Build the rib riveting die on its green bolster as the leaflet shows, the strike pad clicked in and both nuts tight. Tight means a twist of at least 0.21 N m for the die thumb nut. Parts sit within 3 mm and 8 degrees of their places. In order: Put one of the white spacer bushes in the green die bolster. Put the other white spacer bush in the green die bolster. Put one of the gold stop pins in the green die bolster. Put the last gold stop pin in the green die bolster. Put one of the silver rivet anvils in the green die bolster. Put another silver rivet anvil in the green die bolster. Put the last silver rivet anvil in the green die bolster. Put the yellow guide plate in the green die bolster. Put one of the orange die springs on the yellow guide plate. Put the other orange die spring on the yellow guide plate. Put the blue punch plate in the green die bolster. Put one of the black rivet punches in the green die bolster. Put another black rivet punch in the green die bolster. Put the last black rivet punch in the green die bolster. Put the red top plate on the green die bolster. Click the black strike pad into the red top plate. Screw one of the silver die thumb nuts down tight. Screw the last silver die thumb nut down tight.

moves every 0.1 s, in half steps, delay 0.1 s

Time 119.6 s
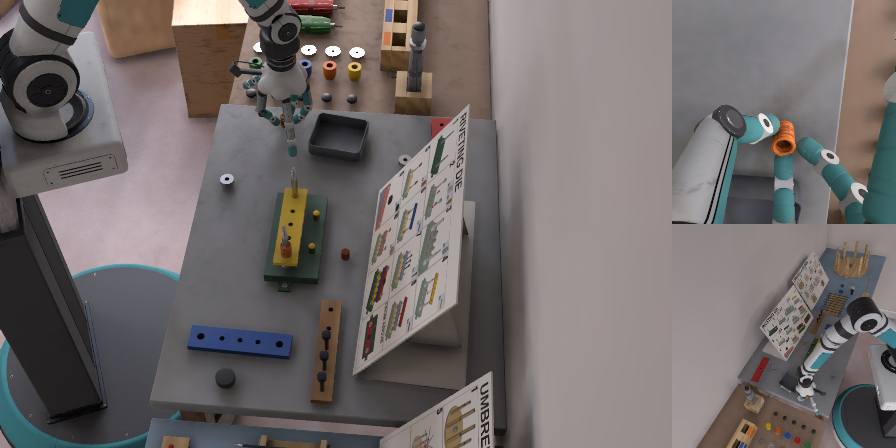C552 R470831582500600500588500547022t500481646i613463629m511515647r489515647l387463629e422682555

Rt500505500m496495499
Rt500503500m496495499r504495499
Rt500503498m498496498r502497498
Rt500509495i496501504m495493495r505493495l503501502
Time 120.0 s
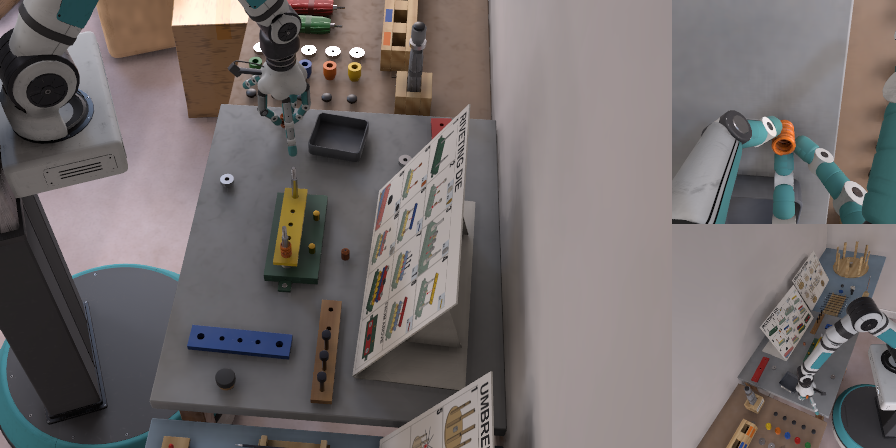C552 R470831582500600500588500547016t500483647i613463629m509513648r491513648l387463629e422682555

Rt500514491i494502505m492490492r507490492l506502505
Rt500515491i494502505m492490492l506502505
Ri494502505m493490493l506502505
Rt500513492i494502505l506502505
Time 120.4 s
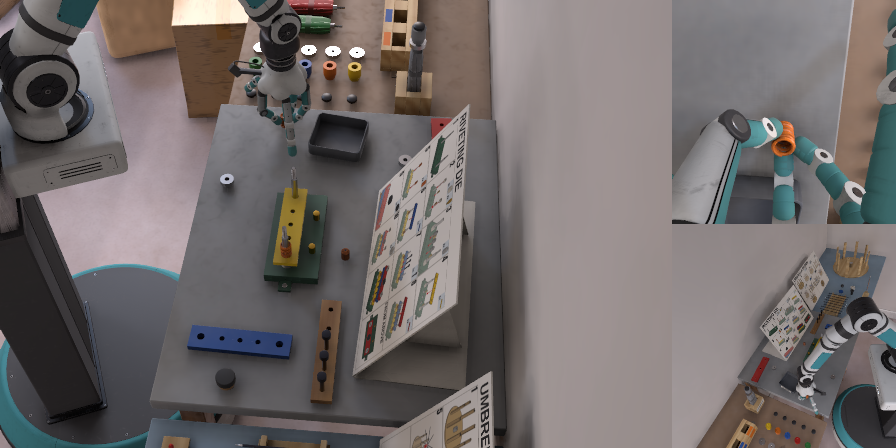C552 R470831582500600500588500547014t500484646i606465635m508512646r491512646l394465635e422682555

Ri494502505r507490494l506502505
R499496498i494502504l506502504
R498480496i495502503l506502504
R496460493
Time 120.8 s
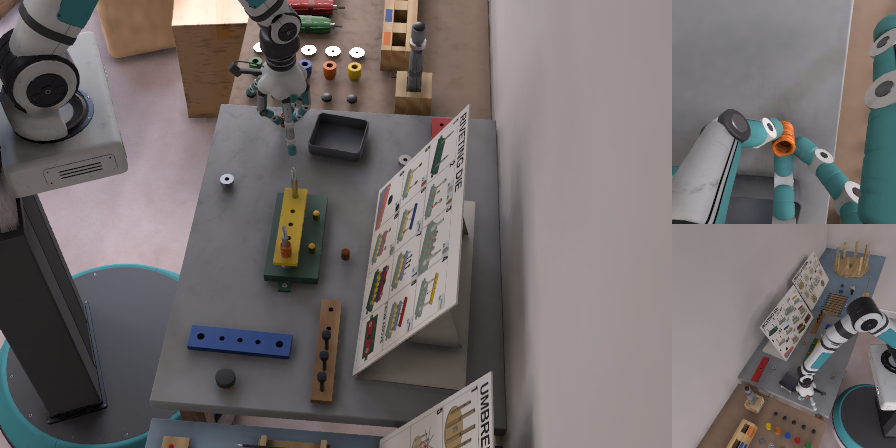C552 R470830582500600499588500547014t500484646i600468640m508512646r491512646l400468640e422682555

R492450471t500513493i495502503l505502503
R485448443i495502503m494489493
R478448417500502500500
R475446401500504500500i496501502l503501502
